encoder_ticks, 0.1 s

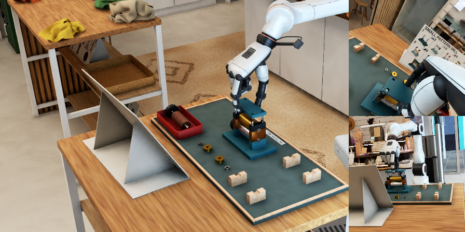R joints -7 -10 104 -6 58 -30, 568 116 160, 1 2 -100, 95 31 2, 28, tips 21 33 177, 21 100 178, 9 64 89, -14 60 80, -31 59 72. Torso joints 334. Camera 970 1722 994, -9 -88 -46, -99 14 -8
1968,1929,3229,1982,2709,1709,28,21,33,177,21,100,178,9,64,89,-14,60,80,-31,59,72,334

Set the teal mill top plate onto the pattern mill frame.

1969,1931,3226,1983,2710,1707,12,23,55,172,25,79,173,9,64,89,-14,61,79,-30,59,73,334
